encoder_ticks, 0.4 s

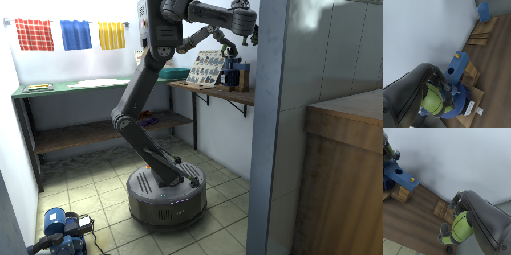R joints 63 50 -54 123 52 -89 52, 473 -184 1036, 0 0 -100, 99 13 0, 23, tips 17 21 106, 17 73 107, 6 44 74, -10 40 66, -21 39 60. L joints 54 31 -55 111 42 -83 36, 494 71 967, 0 1 -100, -90 44 0, 9, tips 17 -30 106, 18 -64 108, 7 -44 72, -9 -40 61, -21 -40 56. Torso joints 457. Base. Camera -329 -1296 1027, 35 88 -32, 93 -38 -3
2763,2622,1437,3444,2640,1032,2639,23,17,21,106,17,73,107,6,44,74,-10,40,66,-21,39,60,2662,2405,1422,3312,2527,1104,2459,9,17,-30,106,18,-64,108,7,-44,72,-9,-40,61,-21,-40,56,457,0,0,2048

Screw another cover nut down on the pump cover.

2763,2621,1437,3444,2640,1031,2639,24,17,20,106,17,74,108,6,44,74,-10,40,66,-21,39,60,2659,2268,1395,3295,2288,794,2869,4,17,-31,107,18,-61,107,6,-44,73,-10,-40,66,-21,-39,59,457,0,0,2048
